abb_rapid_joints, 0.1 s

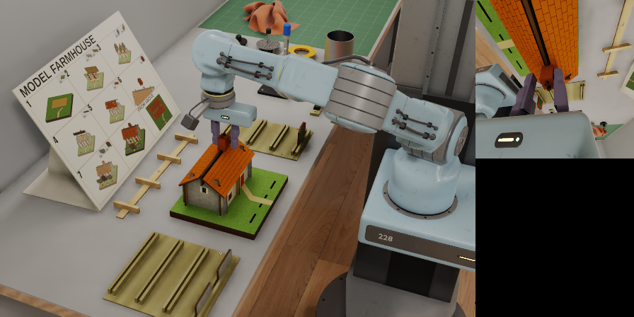R joints 13 56 -90 108 -93 -97 -89, 255 -414 128, 2 0 -100, -1 -100 0, 30. Torso joints 415. Base. Camera 1222 25 838, -75 -31 -58, -38 93 0
MoveAbsJ [13.4,55.7,-90.2,108.0,-92.5,-96.9,-88.8], vmax, fine, tool0;
g_MoveTo 30.2;
Set_torso [415.3];
Set_base [0.0,0.0,0.0];

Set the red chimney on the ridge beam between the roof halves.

MoveAbsJ [13.2,53.8,-91.0,106.1,-94.1,-98.5,-86.3], vmax, fine, tool0;
